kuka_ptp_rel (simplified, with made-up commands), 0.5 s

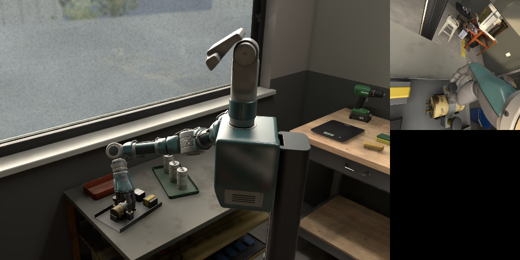R joints 44 42 -45 59 89 -98 -116, 499 -293 897, 0 -1 -100, -53 85 -1, 23, tips 16 27 124, 24 65 126, 6 65 125, -10 43 56, -22 41 51. Torso joints 834. Base. Camera 31 973 1800, 14 -91 -39, -99 -16 1

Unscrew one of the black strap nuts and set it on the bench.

PTP_REL {A1 -16.28, A2 10.94, A3 9.92, A4 19.70, A5 4.02, A6 28.22, A7 40.11}
GRIP(39.1)
SET_thumb({thumb_x -1.1, thumb_y -7.8, thumb_z 0.3})
SET_index({index_x -0.5, index_y 10.7, index_z 0.4})
SET_middle({middle_x 0.1, middle_y 9.0, middle_z 0.4})
SET_ring({ring_x 0.5, ring_y -0.5, ring_z 3.6})
SET_little({little_x -0.7, little_y -0.1, little_z 2.2})
